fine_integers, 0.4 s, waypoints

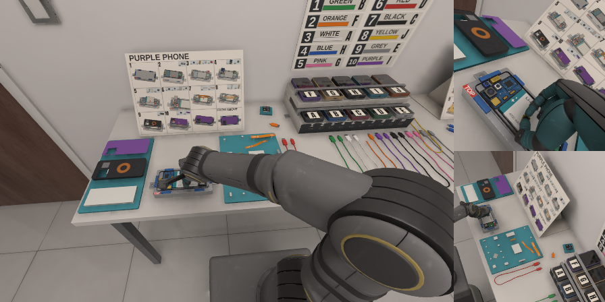R 366 252 42, -8 18 -98, 98 19 -4, 1, tips 14 28 91, 15 47 92, 6 36 58. Base. Head -5 48. Camera 17 153 556, 67 -6 -74, -9 -100 0
36587,25209,4187,-18837,-22835,-1361,120,1423,2763,9069,1539,4662,9227,579,3623,5787,0,0,0,-863,8380

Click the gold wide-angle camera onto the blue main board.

35993,30022,3233,-21688,-20218,-1866,0,1449,3125,8988,1541,4445,9046,570,3618,5848,10,-16,1,-884,8375
